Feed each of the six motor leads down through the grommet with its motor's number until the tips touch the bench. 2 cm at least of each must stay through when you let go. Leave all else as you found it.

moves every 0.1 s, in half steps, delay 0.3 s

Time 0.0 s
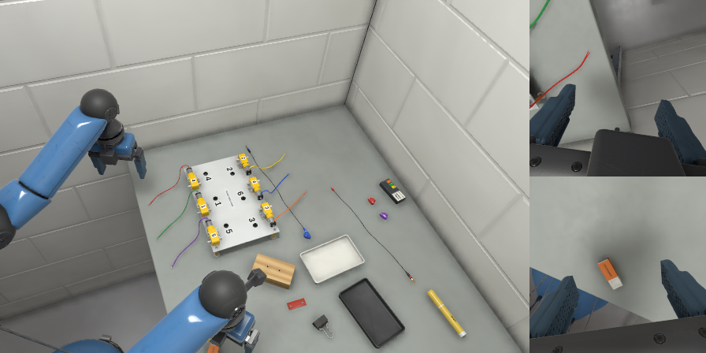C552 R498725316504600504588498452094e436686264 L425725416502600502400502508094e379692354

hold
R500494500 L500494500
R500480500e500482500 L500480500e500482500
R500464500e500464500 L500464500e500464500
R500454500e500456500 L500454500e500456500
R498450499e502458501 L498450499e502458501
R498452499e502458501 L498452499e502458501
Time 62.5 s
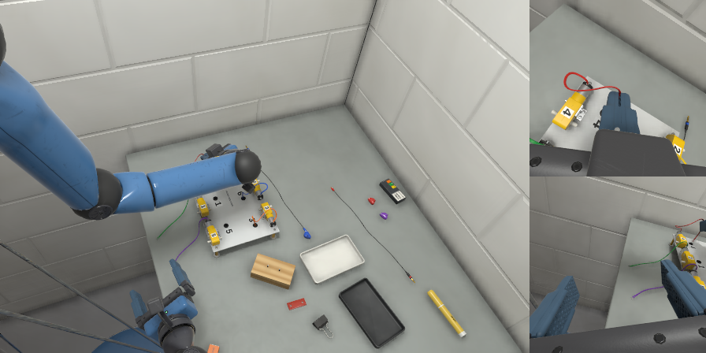C552 R456723344456531584576463553094e441671235 L476728434455565561573487567001e432672364

L500506500
hold
hold
hold
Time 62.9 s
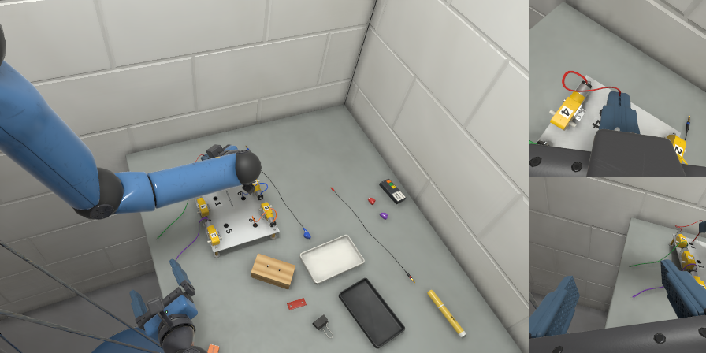C552 R456723344456531584576463553094e441671235 L476729434455565561573487567001e433672364

hold
L497506497501500498500
L497510497503498497500
L495512496505498497500
L498512496505500497500
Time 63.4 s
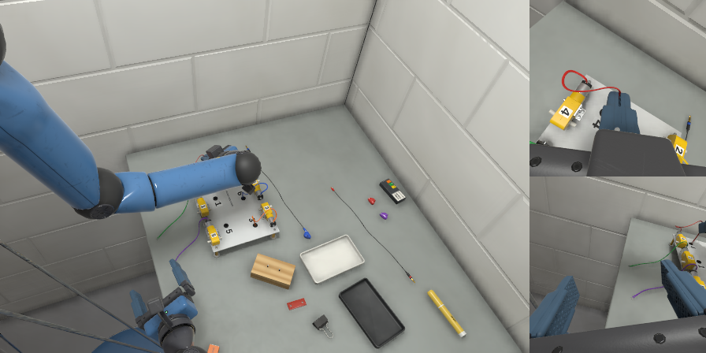C552 R456723344456531584576463553094e441671235 L476729434455565561573487567001e432672364

L498512496505500497500
L498510499505498497500
L498506499
hold
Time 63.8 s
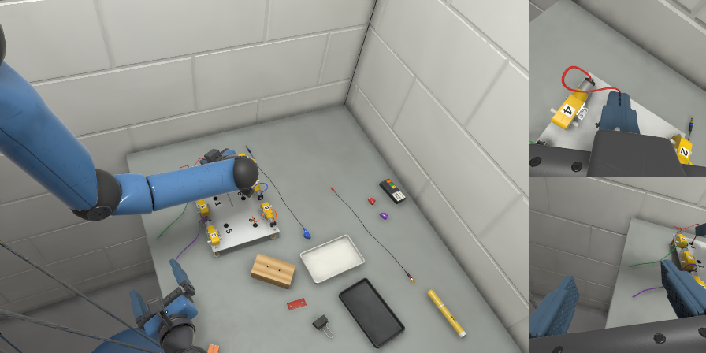C552 R456723344456531584576463553094e441671235 L475732433457564563572483567001e432672363

hold
hold
L499500502
hold
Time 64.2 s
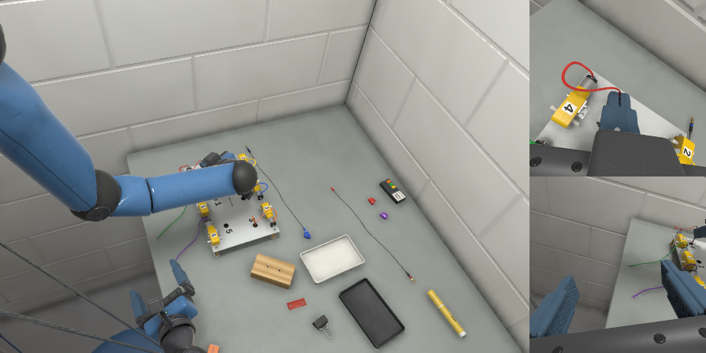C552 R456723344456531584576463553094e441671235 L475733433457564564571481568001e432672363

hold
hold
L497498503
hold
